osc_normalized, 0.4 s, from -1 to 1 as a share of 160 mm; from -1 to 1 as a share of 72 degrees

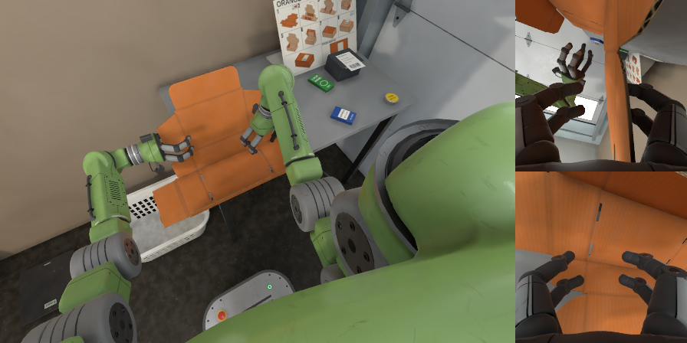R 515 -263 889, 10 13 -99, -28 96 10, 67, tips 18 -46 146, 18 37 139, -18 34 135, -18 -34 136. L 599 -64 941, -2 -100 -7, 96 0 -28, 46, tips 19 31 131, 18 -31 130, -18 -31 131, -18 31 131. Base. Camera 94 -31 1518, 45 -24 -86, -47 -88 0

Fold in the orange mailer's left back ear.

[0.054, -0.386, 0.120, 0.138, -0.052, 0.359, 0.35, 0.000, 0.098, -0.066, 0.000, -0.040, -0.008, 0.000, -0.027, 0.000, 0.000, 0.025, 0.000, 0.000, -0.005, -0.002, 0.000, 0.000, 0.000, 0.27, 0.000, 0.000, 0.000, 0.000, 0.000, 0.000, 0.000, 0.000, 0.000, 0.000, 0.000, 0.000, 0.000, 0.000, 0.000]
